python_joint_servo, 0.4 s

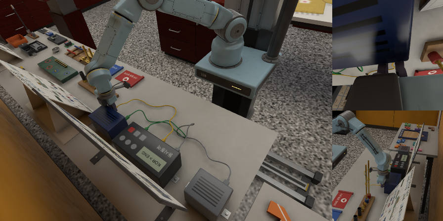R joints 30 55 13 80 -29 54 -27, 625 -230 810, 0 0 -100, 2 -100 0, 12. Torso joints 487. Base. Camera 868 369 1402, -46 -50 -74, -65 76 -11
arm.servo_j([0.523, 0.964, 0.235, 1.402, -0.511, 0.937, -0.470])
arm.gripper.move(0.012)
torso.move(0.487)
base.move(0.000, 0.000, 0.000)

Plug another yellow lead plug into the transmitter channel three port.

arm.servo_j([0.525, 0.962, 0.236, 1.403, -0.511, 0.938, -0.471])
arm.gripper.move(0.029)
